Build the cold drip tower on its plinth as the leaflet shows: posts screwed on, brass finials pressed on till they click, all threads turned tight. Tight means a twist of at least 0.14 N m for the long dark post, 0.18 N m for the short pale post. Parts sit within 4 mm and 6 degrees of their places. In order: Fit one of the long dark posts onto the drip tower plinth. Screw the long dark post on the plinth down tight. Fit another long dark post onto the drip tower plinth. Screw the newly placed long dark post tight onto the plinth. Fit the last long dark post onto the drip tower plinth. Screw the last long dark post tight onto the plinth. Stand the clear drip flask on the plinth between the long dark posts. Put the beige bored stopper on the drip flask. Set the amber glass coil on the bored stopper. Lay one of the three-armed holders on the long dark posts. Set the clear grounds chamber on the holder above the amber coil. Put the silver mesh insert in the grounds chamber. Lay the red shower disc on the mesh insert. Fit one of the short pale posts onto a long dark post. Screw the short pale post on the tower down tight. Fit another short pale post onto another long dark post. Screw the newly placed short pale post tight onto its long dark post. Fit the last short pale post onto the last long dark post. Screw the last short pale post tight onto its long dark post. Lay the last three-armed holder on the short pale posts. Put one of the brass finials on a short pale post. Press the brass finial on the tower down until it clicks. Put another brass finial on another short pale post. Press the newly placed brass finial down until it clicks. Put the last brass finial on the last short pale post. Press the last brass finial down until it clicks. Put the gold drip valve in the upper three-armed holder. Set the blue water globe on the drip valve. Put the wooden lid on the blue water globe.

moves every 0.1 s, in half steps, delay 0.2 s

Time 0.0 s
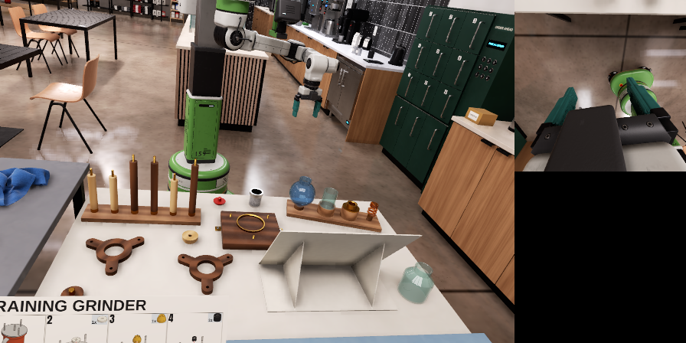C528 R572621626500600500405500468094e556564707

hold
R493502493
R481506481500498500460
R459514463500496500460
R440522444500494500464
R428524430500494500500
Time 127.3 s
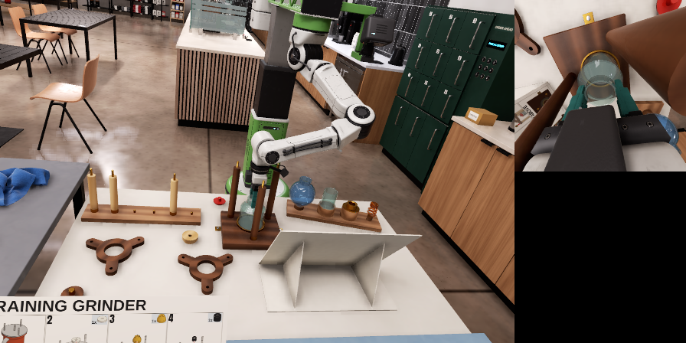C528 R521674515500600500492500600053e598588527

R500502500500500500518
hold
hold
hold
hold
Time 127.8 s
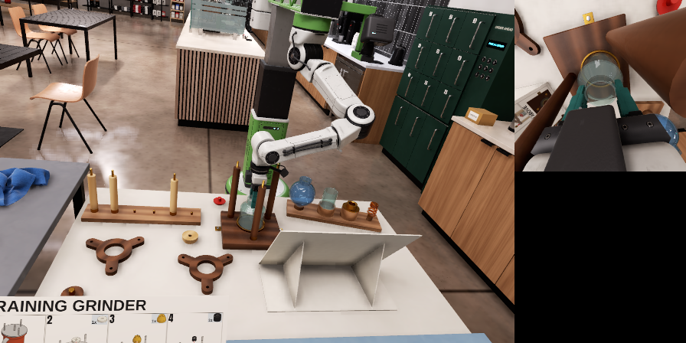C528 R521674515500600500492500600053e598588527

hold
hold
hold
R500484502
R500464502
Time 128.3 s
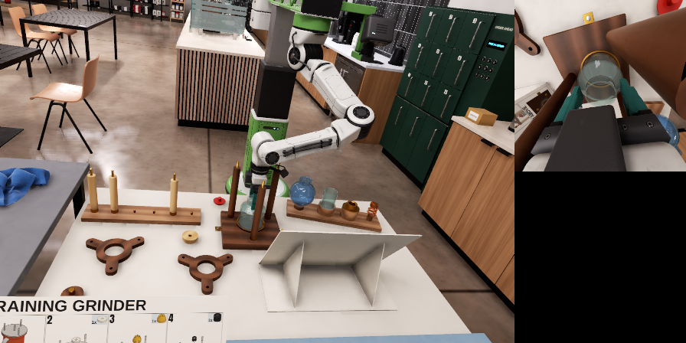C528 R521674515500600500492500600071e598588527

R500436500
R498412498e510450485
R494398497502498500500e507442483
R488394496e501444482
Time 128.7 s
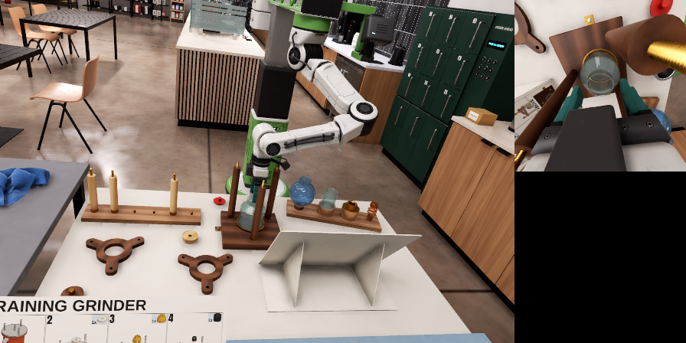C528 R521664515500600500491500600071e600584527

R479396491500496500500e487444478
R466402484500494500509
R447418477500490500500
R432442469500488500500
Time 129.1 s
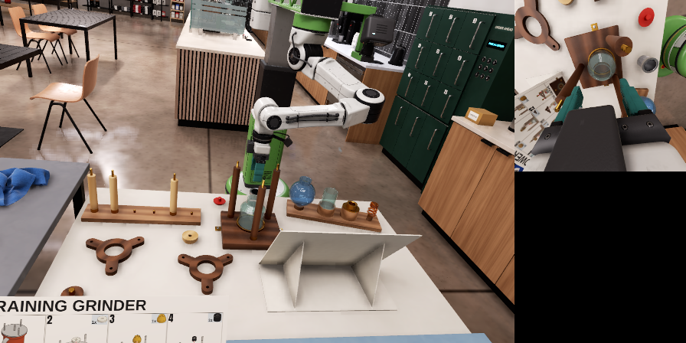C528 R518642513500600500489500599071e600572523

R417478462500486500500
R411514459500484500500e408506467
R413544462500484500500
R419560465500486500500
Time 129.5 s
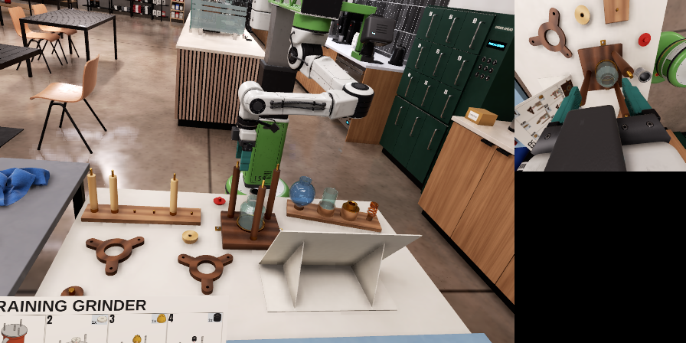C528 R502633506500600500480500598080e587567516

R426572468500486500500
R432580469498488502500
R440586472498488502500e428546505
R444590473498490502500e430540507
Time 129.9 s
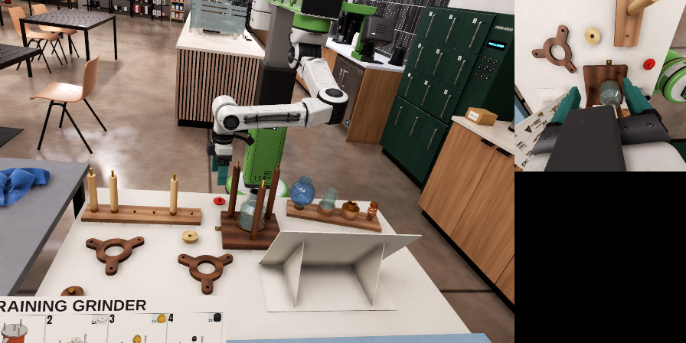C528 R485646499500600501469499595080e568574512

R447592475498490502500
R453596478498492500500
R460600481500494500500
R470600485500494502500
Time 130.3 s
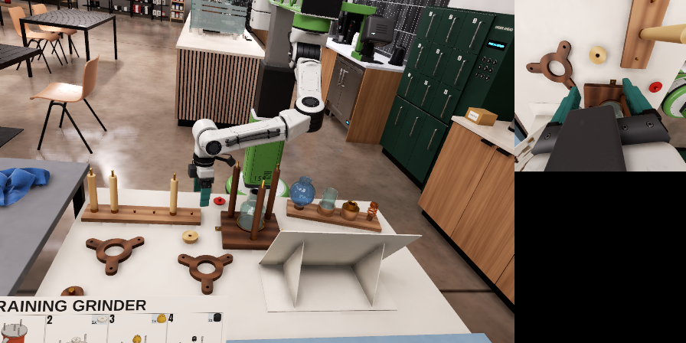C528 R473665493500600501462500593080e552583514

R483590491498496502500
R494574497e468530521
R500552500
R502530498
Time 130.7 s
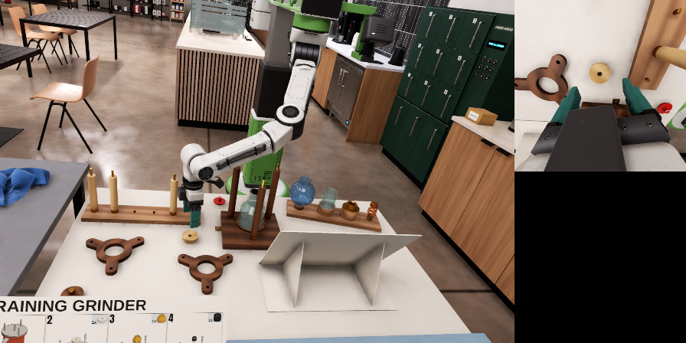C528 R468684491500600501459499591080e539594519

R500514500
R500504500
hold
hold
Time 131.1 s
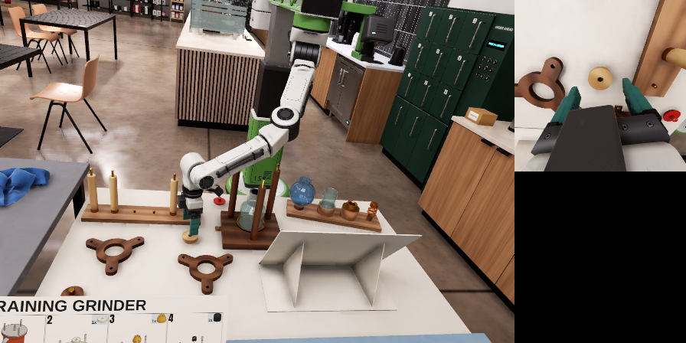C528 R468690491500600500459500591080e536597522

hold
R500514500
R502530500
R502544502
R504550503
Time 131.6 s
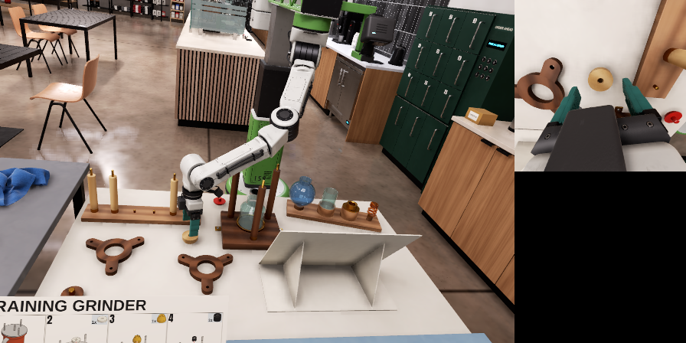C528 R468692491500600500459500591080e536597522

R502544502
R502528500
R500512500498500500500
hold
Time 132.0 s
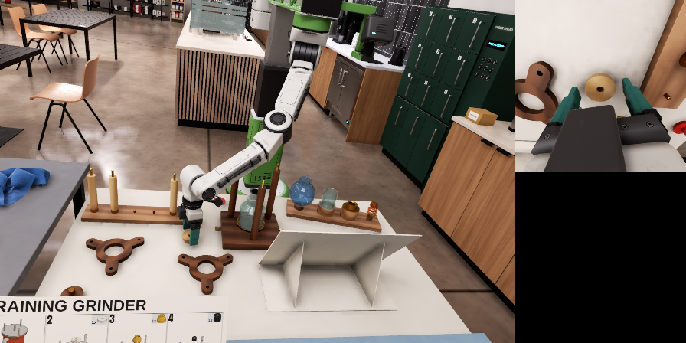C528 R468702491500600500459499591080e532602526

hold
R500498500500500500460
R500498500500500500460
R500500500500500500460
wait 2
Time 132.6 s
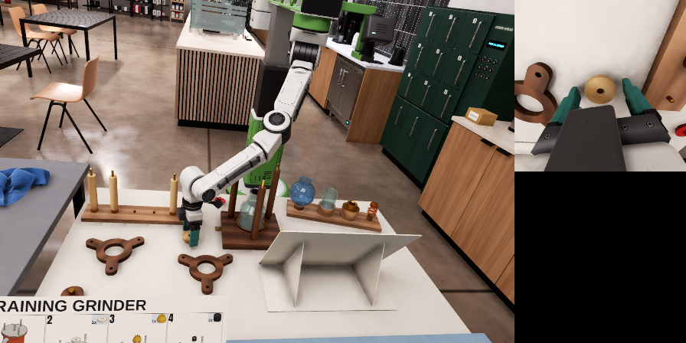C528 R468703491500600500459500591080e531603527

R500498500500500500460
R500498500500500500460
R502498500500500500460
R500500500500500500490
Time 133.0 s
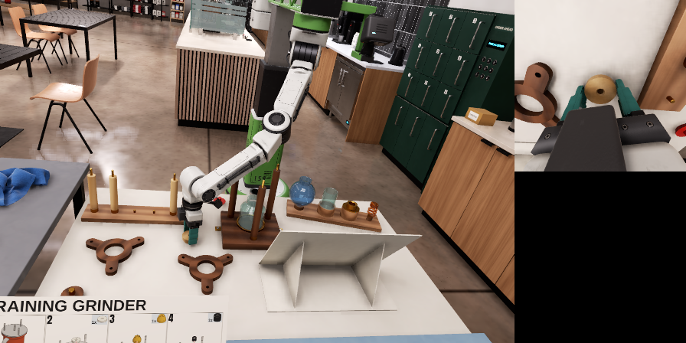C528 R468703491500600500459500591055e531603527

R500500500500500500490
R500500502500500500490
hold
hold
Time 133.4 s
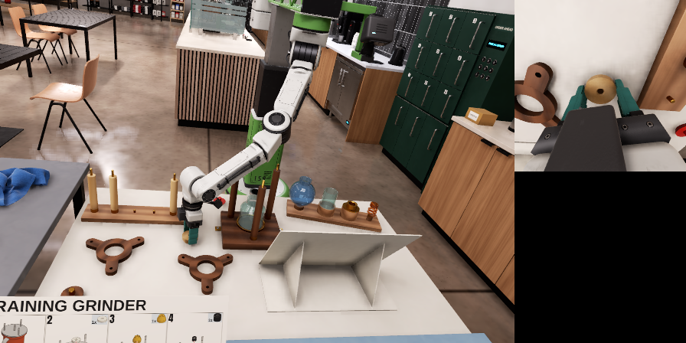C528 R468703491500600500459500591054e531603527

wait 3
R500482500
R500462500
R502432500e535466469
R506410503e543454460
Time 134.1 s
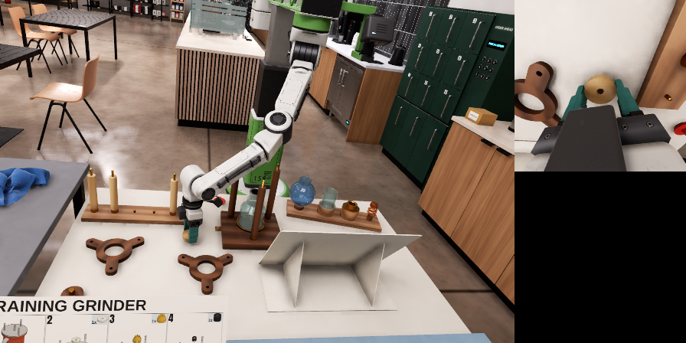C528 R468700491500600500459500591054e532603526

R515396507502502500500e555448460
R525394510502504500500
R532394513500506498500
R540396519500508498500
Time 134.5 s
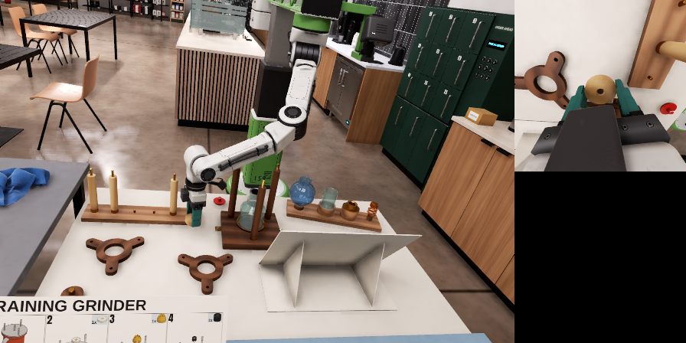C528 R471681492499600499460500592054e542594519

R547400522502508500500e570446479
R553404523502508500500
R558410528502510498500
R562412530502512498500
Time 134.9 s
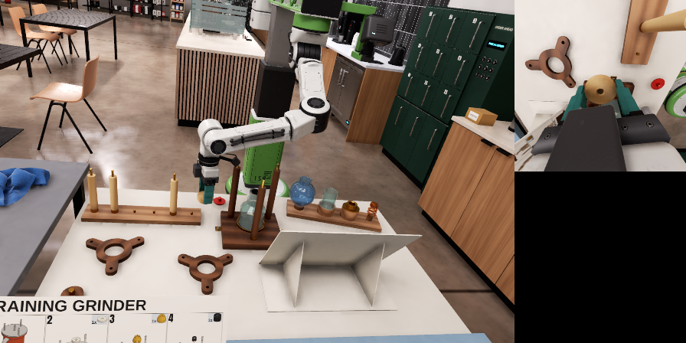C528 R480660496499600499465501594054e557583514

R568418531500512500500
R573424534500514500500e580452507
R581434537502514498500
R587448540502514498500
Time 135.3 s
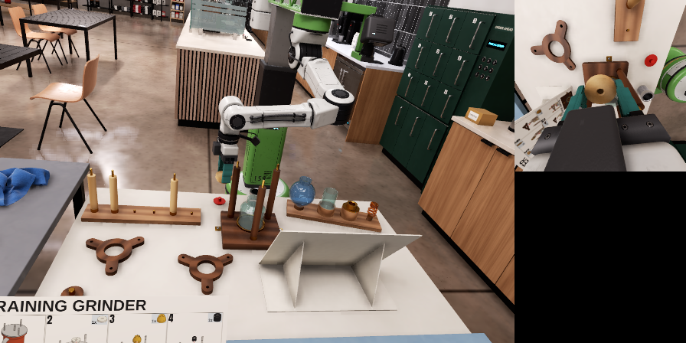C528 R493642502499600499473501596054e573574513

R589478541502516500500
R585508538500516500500e583496538
R568548531500512498500e561516534
R549576522500508498500e542538531
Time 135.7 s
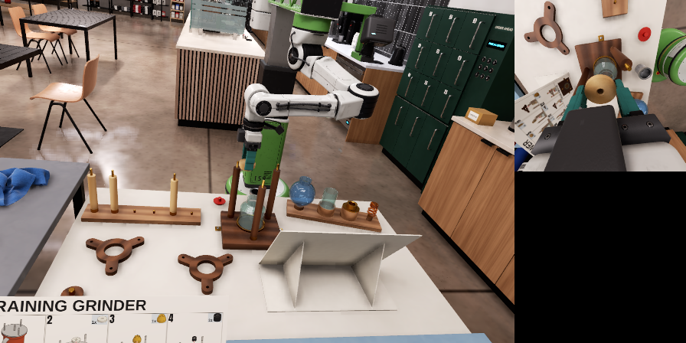C528 R512634511499600500484500599054e592567518

R528582513e521542522
R513572506500502500500e506536513
R504552503500502500500
R502530502
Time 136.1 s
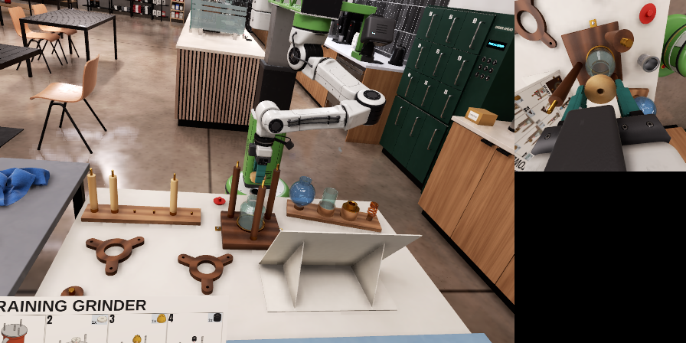C528 R521649515500600500489500599054e601573524

R500512500
hold
hold
hold
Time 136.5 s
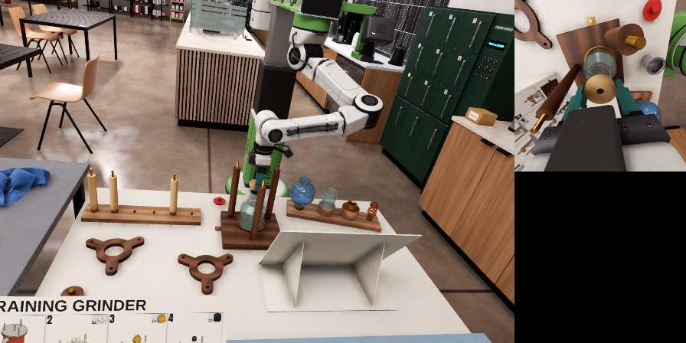C528 R522655515500600500490500599054e601578525

hold
R500512502
R500524502
R498532500
R498536500
R500532500
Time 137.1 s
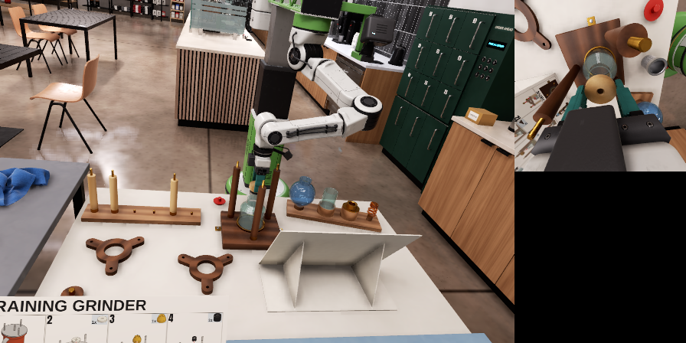C528 R521658515500600500490500599054e601579525

R500524500500500502500
R500520502
R500520500
R500518500
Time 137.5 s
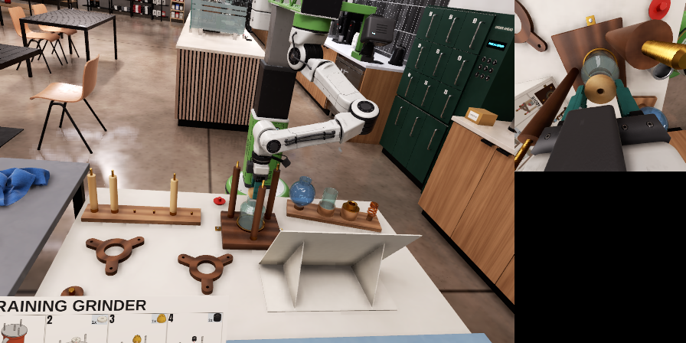C528 R521665515500600500490500599054e600583526

R500514500
hold
R500502500
hold
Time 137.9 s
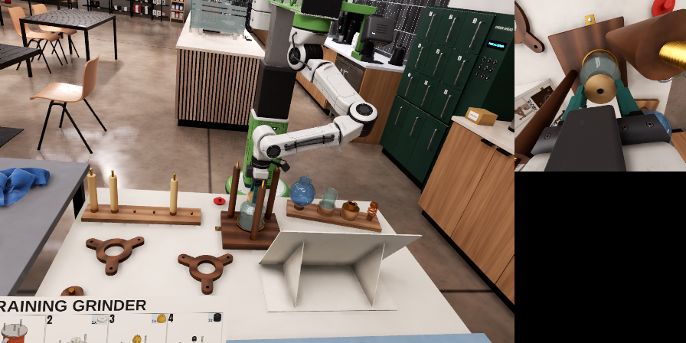C528 R521669515500600500490500599054e600586527

hold
R500500500500500500518
hold
hold
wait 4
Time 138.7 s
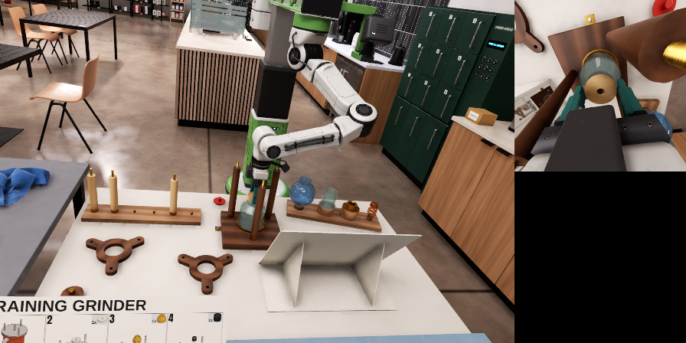C528 R521669515500600500490500599066e600586527

hold
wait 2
R500484502e499486494
R500464502
R500436500
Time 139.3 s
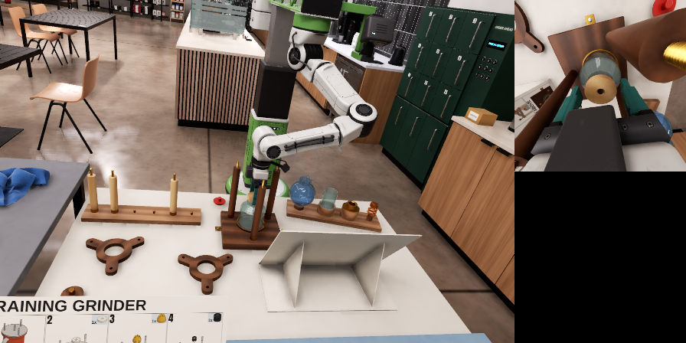C528 R521669515500600500490500599072e600586527

R500412498
R500398500e510442487
R504394503500498498500e514440490
R521402507500488500500e526444504
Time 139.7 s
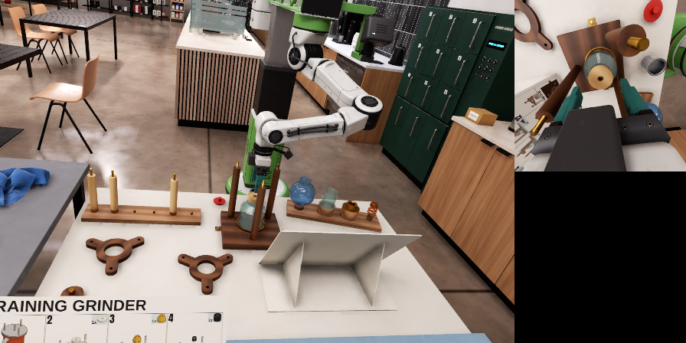C528 R521653515499600500490500599072e601579526

R542418513502478500486
R569442521502464500500
R589462529500452500500
R600482530500446500500e590490583
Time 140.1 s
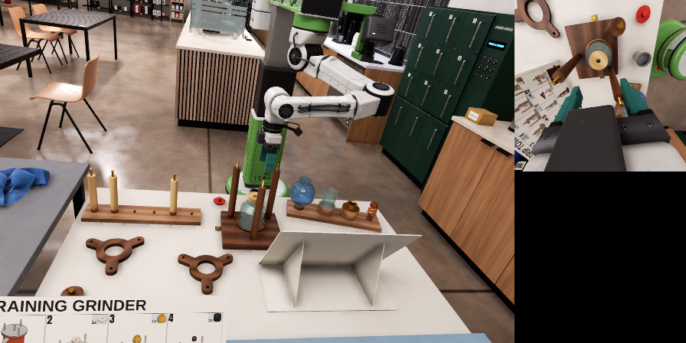C528 R528634517500600500478500598072e608567526

R602496531502446498500e587492591
R604506531502446498500e577498600
R604512531500446500500e575502613
R602516531500446500500e565526624
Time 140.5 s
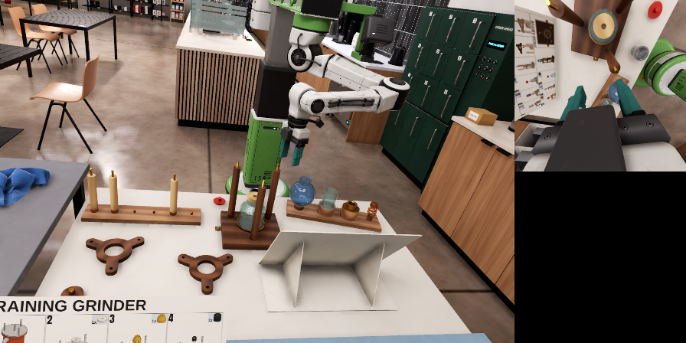C528 R549631523500600500442500582058e626564543

R600520532500446500500e552542632
R600524530500448498500e542534630
R600526530500448498500e530518624
R598530530502448500500e521510619
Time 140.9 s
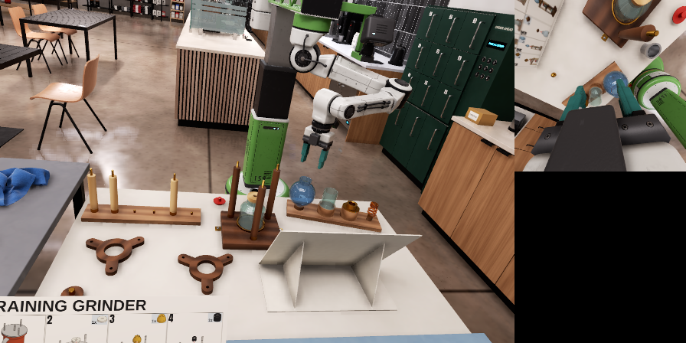C528 R571635530499600499415500552058e640569570

R598530530500448500500e512504613
R598532530500448498500
R599534528500448500500
R599538528500448500500
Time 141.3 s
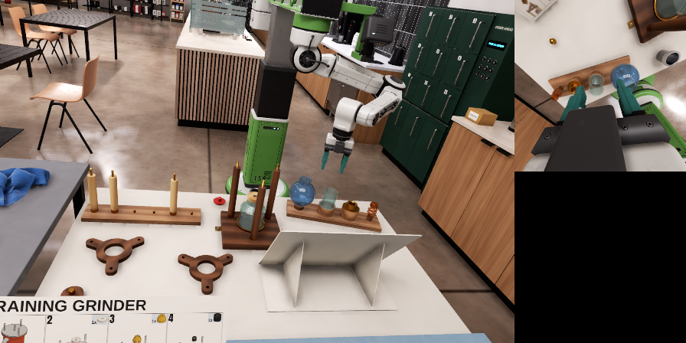C528 R593641536500600499401500516058e646572596

R596538530500450498500
R595540529500450498500
R595542529500450500500e483516558
R593546527500450500500e482520546
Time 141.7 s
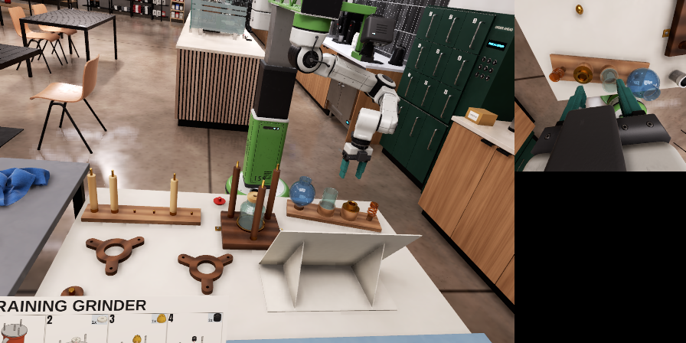C528 R614649542500600500403500478058e644575616

R593548527500452500500e483520540
R587550526500454500500
R581550525500458498500
R566548519500466498500
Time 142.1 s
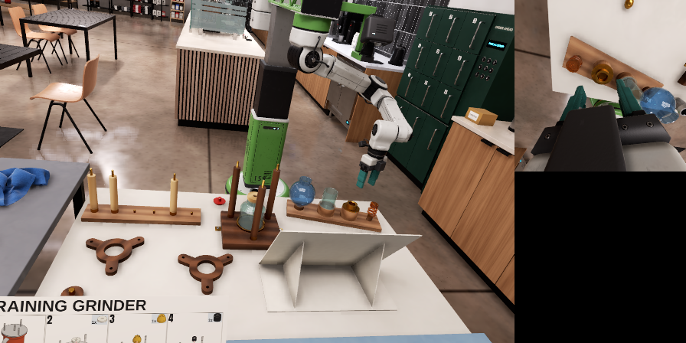C528 R634660548499600500417499444058e640580627

R548544514500474500500
R529534509498484500500
R514524504498492498500
R504512503500498498500
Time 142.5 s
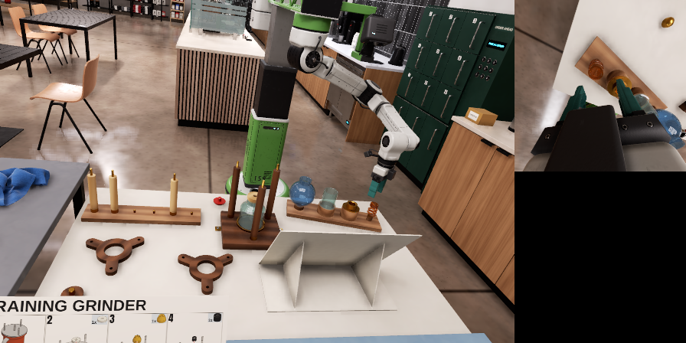C528 R647670551499600500433499426058e637586630

hold
hold
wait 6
R505512495
R509528491
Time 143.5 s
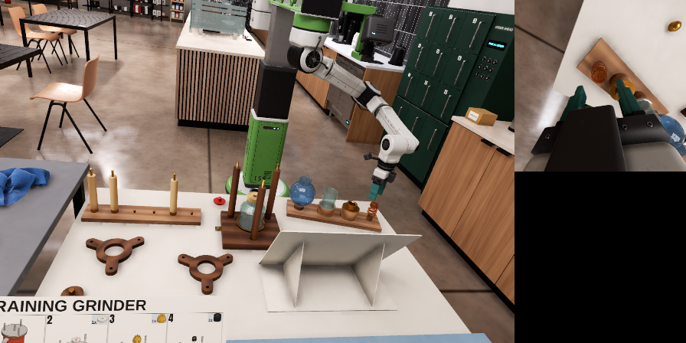C528 R648672552500600500434500425058e636588630

R507546493
R507552497
R502544498e496518485
R500528498
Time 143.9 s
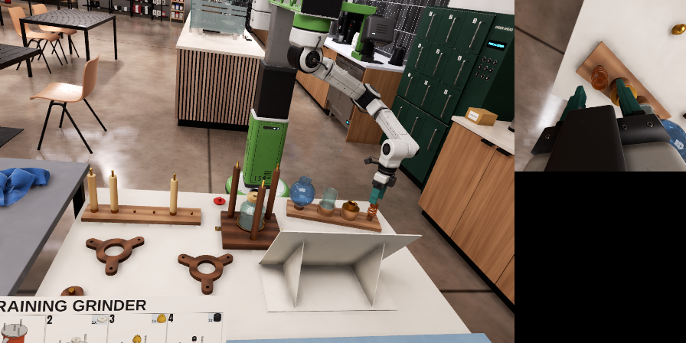C528 R649678551500600500434500425058e636591627

R500512500
hold
hold
R500500500500500500460
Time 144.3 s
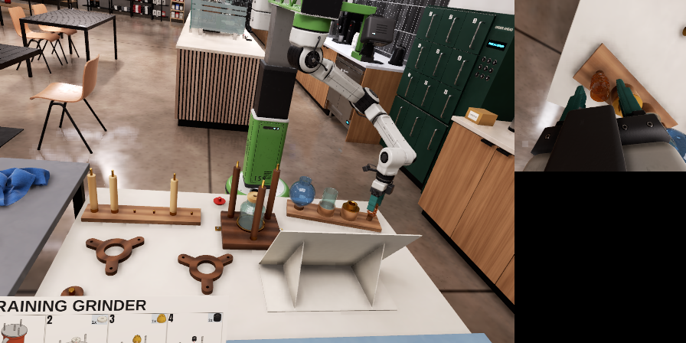C528 R649685550500600500434500425058e635594625

R500500500500500500460
R500500500500500500460
R500498500
R500498500500500500460
R500498500500500500460
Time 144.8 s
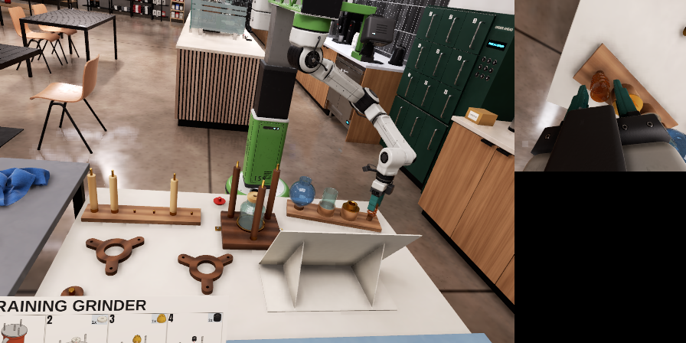C528 R649685550500600500434500425044e635594625

hold
hold
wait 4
R500486500
R500470500
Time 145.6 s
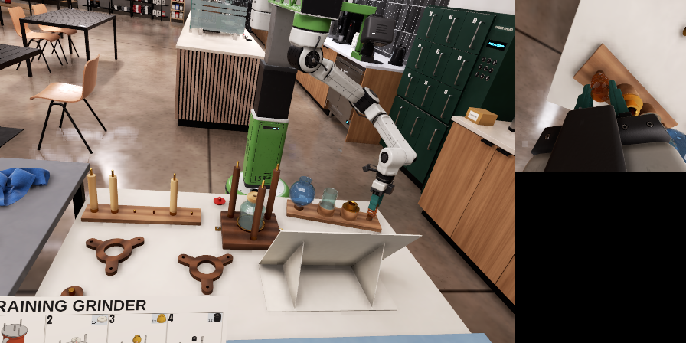C528 R650685550500600500434500425033e635594625

R500452500
R498438500
R492418497500508500500
R485406495502514500500e519444509
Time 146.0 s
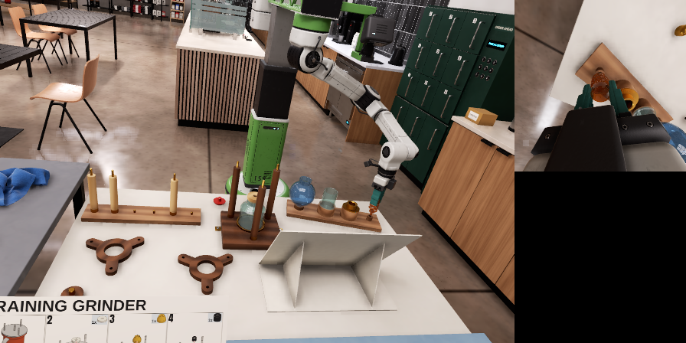C528 R649677550500600500434500425033e636591627

R479400493502522500500e521436505
R471402489500528502500e518442503
R466406486500532502500e516444501
R465414488500534500500
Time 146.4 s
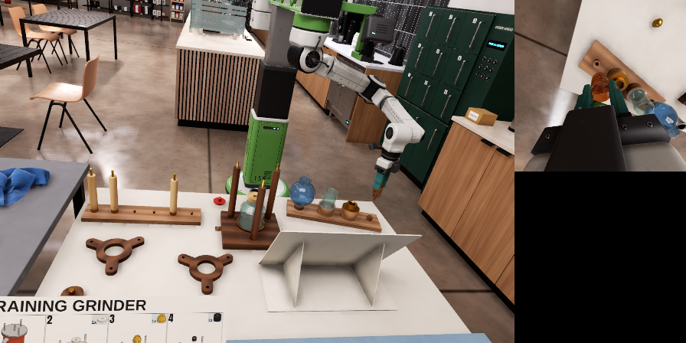C528 R646657549500600500425500434033e639580629

R467428489500532500500
R473446490502526502500
R481466493502520502500
R486482496500512500500
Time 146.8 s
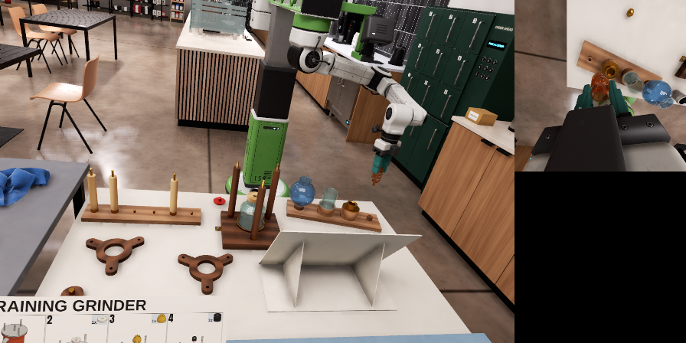C528 R639640547500600500412500453033e642569629

R492492499500506500500
R498498500500502500500
hold
R500500500
